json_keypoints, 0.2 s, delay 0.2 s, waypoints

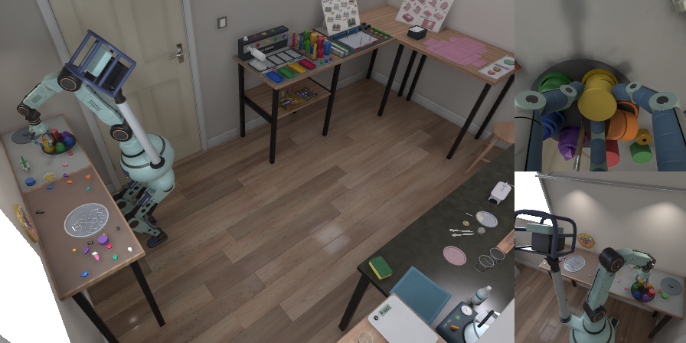R 346 -235 60, 1 -1 -100, 37 -93 1, 36, tips 0 -29 147, 21 12 145, -24 10 144. Base. Camera 294 1712 1411, -42 -56 -71, -80 59 1
{"arm": {"points": [344.8, -234.5, 179.8, 335.2, -209.3, 59.6, 355.9, -261.5, 60.1], "thumb": [0.0, -28.8, 147.0], "index": [20.7, 11.6, 145.0], "middle": [-23.7, 10.0, 144.5]}, "base": [0.0, 0.0, 0.000]}

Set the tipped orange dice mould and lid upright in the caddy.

{"arm": {"points": [345.5, -238.8, 177.7, 338.2, -219.5, 57.7, 353.7, -257.6, 57.7], "thumb": [0.0, -11.6, 140.0], "index": [2.6, 0.8, 136.6], "middle": [-4.8, 2.7, 137.1]}, "base": [0.6, -0.1, 0.001]}
